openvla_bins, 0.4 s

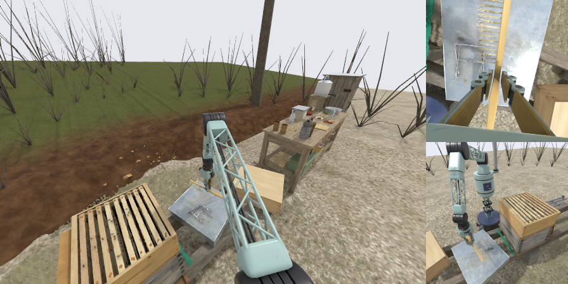R -44 433 1324, 0 88 47, 57 -39 73, 23. Base. Camera 1736, 0 -87 -48

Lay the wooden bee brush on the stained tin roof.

149 175 184 128 125 126 0 128 128 128
